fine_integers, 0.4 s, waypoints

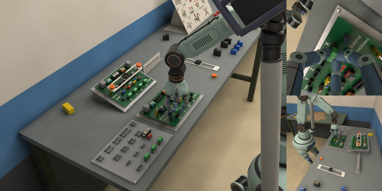R 335 177 47, -1 -1 -100, 96 29 -1, 5, tips 0 -14 145, 5 8 143, -4 8 142. Base. Camera -335 869 820, 64 -50 -59, -64 -76 -6
33546,17707,4720,-18660,-25253,213,525,0,-1404,14503,518,752,14281,-439,752,14227,0,0,0

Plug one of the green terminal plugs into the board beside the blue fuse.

33449,17687,3696,-18697,-25300,112,3744,0,1963,12022,-2676,-1473,10783,2648,-1475,10832,-4,-14,0
